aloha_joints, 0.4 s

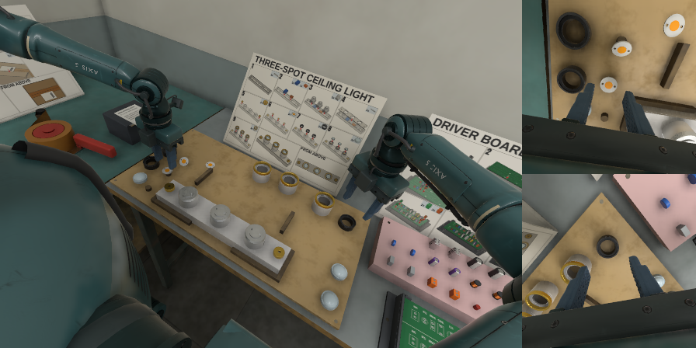R joints 94 43 -99 79 -85 85 -113, 543 -267 91, -1 0 -100, -52 -86 0, 57. L joints 104 52 -117 114 -89 72 -123, 413 226 51, 0 0 -100, -4 -100 0, 42. Torso joints 306. Base. Camera 87 -194 512, 66 28 -70, 49 -86 13
[1.809, 0.908, -2.040, 1.989, -1.551, 1.256, -2.143, 0.38, 1.648, 0.749, -1.735, 1.380, -1.488, 1.477, -1.977, 0.52, 0.306, 0.000, 0.000, 0.000]

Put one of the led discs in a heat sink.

[1.808, 0.908, -2.041, 1.989, -1.552, 1.255, -2.143, 0.38, 1.564, 0.729, -1.744, 1.336, -1.533, 1.400, -2.400, 0.52, 0.306, 0.000, 0.000, 0.000]
